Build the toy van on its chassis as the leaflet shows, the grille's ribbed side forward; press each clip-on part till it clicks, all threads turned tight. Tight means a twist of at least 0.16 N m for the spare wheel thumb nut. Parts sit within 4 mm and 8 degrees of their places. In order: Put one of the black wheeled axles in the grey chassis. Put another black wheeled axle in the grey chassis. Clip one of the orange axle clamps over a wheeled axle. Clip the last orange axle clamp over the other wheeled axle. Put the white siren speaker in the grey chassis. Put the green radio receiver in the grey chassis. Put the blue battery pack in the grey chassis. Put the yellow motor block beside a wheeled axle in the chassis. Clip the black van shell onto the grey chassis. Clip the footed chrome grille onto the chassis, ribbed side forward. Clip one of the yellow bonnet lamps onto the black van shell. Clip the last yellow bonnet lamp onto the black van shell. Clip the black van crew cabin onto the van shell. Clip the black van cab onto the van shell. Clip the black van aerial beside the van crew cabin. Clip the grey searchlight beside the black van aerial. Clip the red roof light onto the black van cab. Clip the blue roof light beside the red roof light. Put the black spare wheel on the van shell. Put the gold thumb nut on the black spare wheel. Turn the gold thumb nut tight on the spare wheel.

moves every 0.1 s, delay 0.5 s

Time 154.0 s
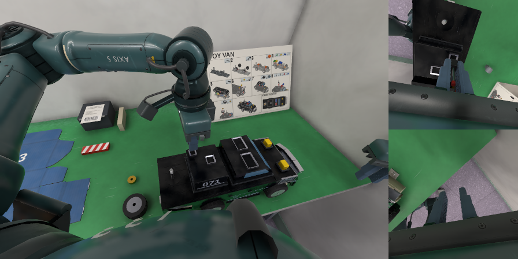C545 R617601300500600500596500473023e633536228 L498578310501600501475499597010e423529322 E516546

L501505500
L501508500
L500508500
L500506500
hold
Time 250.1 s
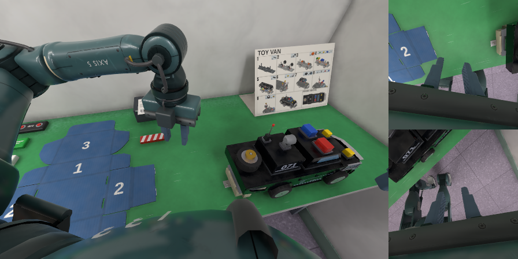C545 R580562276500600500597500477031e632525225 L487576315500600501596500472035e413534319 E516546

hold
hold
hold
hold
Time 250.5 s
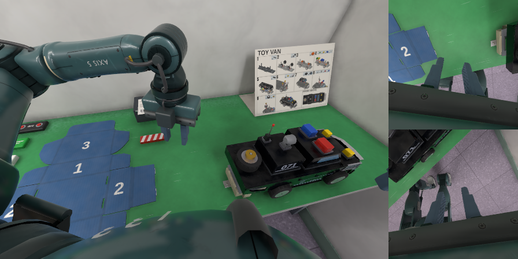C545 R580562276500600500597500477031e632525225 L487576315500600501596500473035e413534319 E516546

hold
hold
hold
hold
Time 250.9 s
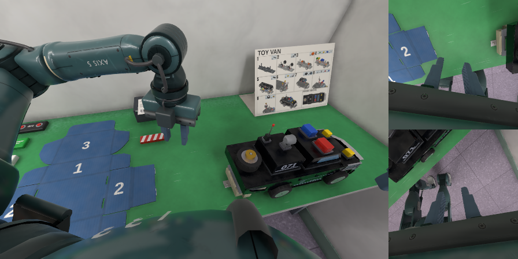C545 R580562276500600500597500477031e632525225 L487576315500600501596500473035e413534319 E516546

done
